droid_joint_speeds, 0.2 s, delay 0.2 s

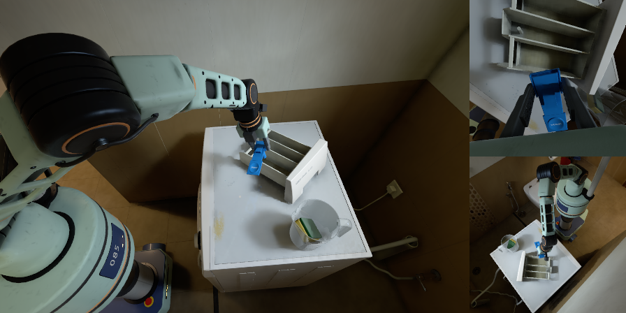R joints 1 51 40 90 119 -47 0, 649 244 156, 31 -5 -95, 87 -39 30, 40. Torso joints 222. Camera 524 -199 733, 4 59 -81, 99 -10 -2

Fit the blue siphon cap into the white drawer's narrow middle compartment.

[-0.07, 0.19, 0.16, -0.29, 0.02, -0.26, -0.80, 0.62, 0.000]
